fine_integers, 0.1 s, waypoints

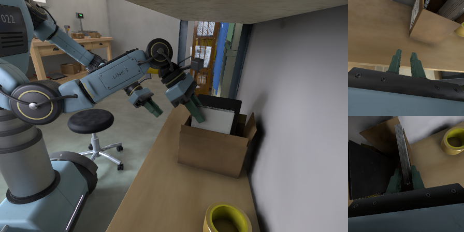R 679 -152 818, 62 -16 -77, -37 -92 -11, 24. L 550 58 722, 74 -36 -57, -37 -92 9, 23. Camera 560 -609 1041, 8 89 -44, 100 -6 6
67863,-15221,81753,28614,-6066,10643,2352,55009,5843,72238,25427,-4308,12942,2279

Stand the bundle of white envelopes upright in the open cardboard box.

65921,-14114,82753,28500,-5969,10687,2352,54981,5864,72247,25419,-4325,13065,2279
